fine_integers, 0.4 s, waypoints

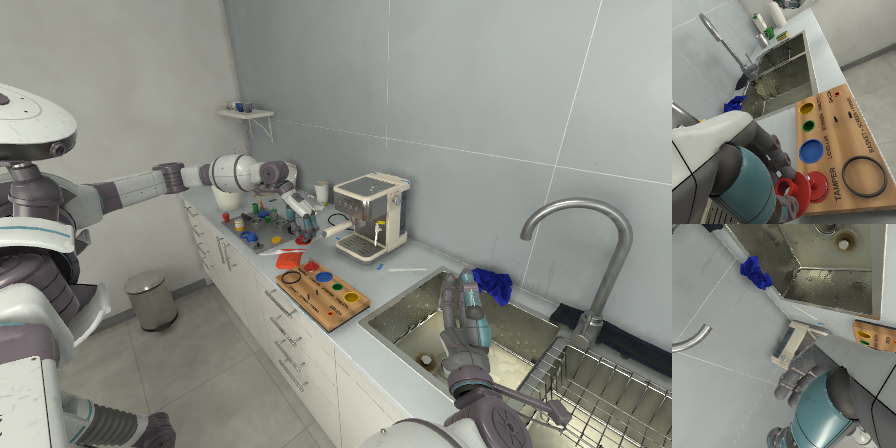R 682 -590 326, 52 48 71, 47 53 -71, 36, tips 21 30 153, 34 86 155, 9 86 155. L 724 51 156, -1 2 -100, -35 94 2, 18, tips 22 -39 153, 33 -77 154, 9 -77 154. Base. Camera 217 -811 696, 55 71 -45, 77 -63 -5
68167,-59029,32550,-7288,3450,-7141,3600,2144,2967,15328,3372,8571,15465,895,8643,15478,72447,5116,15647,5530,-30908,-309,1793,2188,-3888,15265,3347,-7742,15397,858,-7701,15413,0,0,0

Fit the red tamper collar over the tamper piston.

68199,-58979,32477,-7301,3460,-7135,3596,2126,2962,15328,3375,8568,15468,897,8628,15472,72241,973,11702,2711,-31235,-287,308,2200,-5446,14786,3239,-7059,15205,822,-6831,15044,-5,-2,4
